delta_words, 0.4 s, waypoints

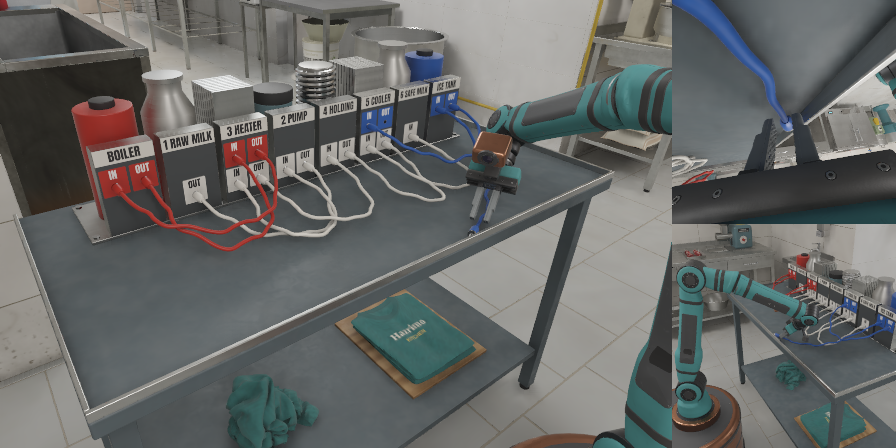R 331 541 961, -34 70 -63, 87 0 -49, 20. Camera 568, 1 51 86, 100 -2 0

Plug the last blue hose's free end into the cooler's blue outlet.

R down 12 tipaway 0
